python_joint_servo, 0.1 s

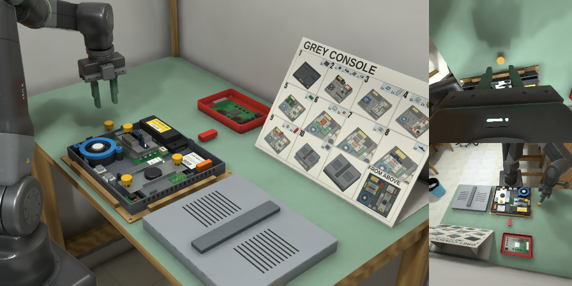R joints -35 24 88 0 68 -41, 463 201 85, 0 0 -100, 97 -25 0, 36. Torso joints 300. Base. Camera -286 -892 734, 63 58 -52, 68 -73 0
arm.servo_j([-0.608, 0.417, 1.532, -0.001, 1.190, -0.709])
arm.gripper.move(0.036)
torso.move(0.300)
base.move(0.000, 0.000, 0.000)

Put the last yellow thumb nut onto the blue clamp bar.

arm.servo_j([-0.609, 0.441, 1.558, -0.002, 1.140, -0.744])
